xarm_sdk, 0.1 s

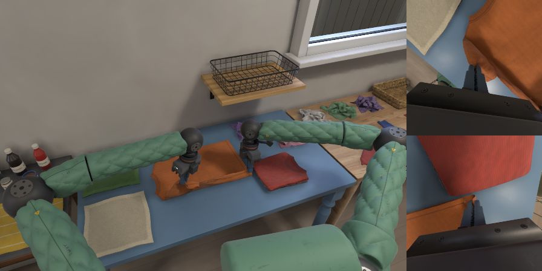R 658 -315 826, -15 1 -99, -99 6 15, 4. L 642 2 907, 3 18 -98, 46 -88 -15, 3. Base. Camera -35 186 1714, 72 -29 -64, -38 -93 -1
right.set_servo_cartesian([657.7, -314.8, 825.6, 171.1, 0.1, -93.5])
right.set_gripper_position(29)
left.set_servo_cartesian([641.8, 2.4, 907.0, -171.3, -6.2, 26.6])
left.set_gripper_position(25)
base.move(0.0, 0.0, 0.0)

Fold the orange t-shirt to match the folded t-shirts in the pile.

right.set_servo_cartesian([665.6, -315.6, 827.2, 169.6, -0.2, -93.5])
right.set_gripper_position(12)
left.set_servo_cartesian([670.5, 1.4, 912.6, -170.1, -4.0, 26.4])
left.set_gripper_position(6)
